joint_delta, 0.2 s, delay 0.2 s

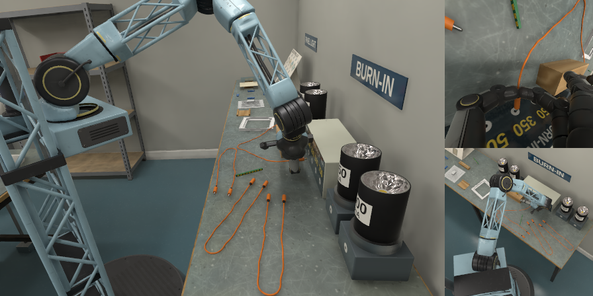R joints 20 62 -39 104 -89 -67 21, 618 -394 49, 48 33 -81, 56 60 57, 0, tips 0 -12 159, 30 95 177, 0 7 162, -30 94 176. Torso joints 574. Base. Camera -148 -926 547, 58 69 -43, 74 -67 -8

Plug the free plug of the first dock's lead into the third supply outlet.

R503505502493503502500501t500507495i500501500m500489494r500500500 B500500500
